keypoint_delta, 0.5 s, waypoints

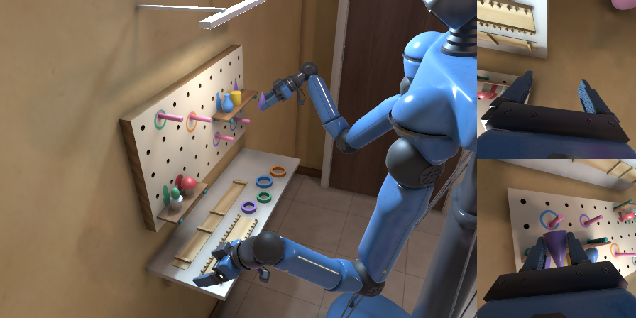R 73 630 1383, -83 55 -8, 10 0 -100, 43. L -116 771 656, -70 64 32, -41 0 -91, 90. Base. Camera 949, -2 54 84, 100 5 0

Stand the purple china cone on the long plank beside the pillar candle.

R442434523500500494499500506 L500500500 B500500500
